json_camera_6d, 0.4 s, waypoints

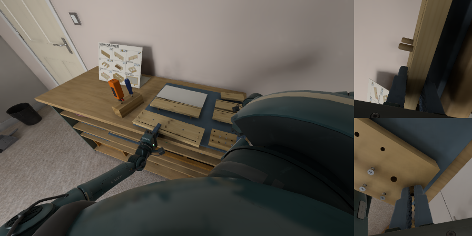R 301 111 577, 7 80 59, 90 -30 31, 6. L -96 51 651, 36 -67 65, 0 70 72, 18. Base. Head -40 46. Camera 547, 0 -70 -72
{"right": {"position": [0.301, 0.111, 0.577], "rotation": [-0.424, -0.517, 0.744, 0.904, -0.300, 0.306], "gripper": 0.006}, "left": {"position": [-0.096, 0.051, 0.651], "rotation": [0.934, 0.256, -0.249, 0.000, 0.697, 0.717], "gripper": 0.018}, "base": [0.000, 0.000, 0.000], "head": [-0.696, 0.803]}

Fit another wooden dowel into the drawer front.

{"right": {"position": [0.293, 0.089, 0.558], "rotation": [-0.424, -0.516, 0.744, 0.903, -0.300, 0.306], "gripper": 0.000}, "left": {"position": [-0.097, 0.052, 0.653], "rotation": [0.935, 0.254, -0.248, -0.002, 0.702, 0.712], "gripper": 0.000}, "base": [0.000, 0.000, 0.000], "head": [-0.695, 0.802]}
